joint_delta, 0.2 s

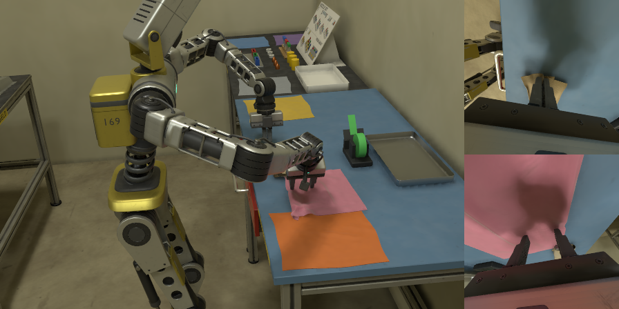R joints 77 38 -97 91 101 -52 -45, 466 -71 897, 0 50 -87, -100 0 0, 50. L joints 96 56 -119 111 91 -58 -38, 399 217 901, 0 -17 -98, 100 0 0, 2. Torso joints 460. Base. Camera 198 -1478 1713, 4 90 -44, 100 -7 -6

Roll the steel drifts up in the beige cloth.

R499499498500497501501500 L500519502490507493470499 B500500500
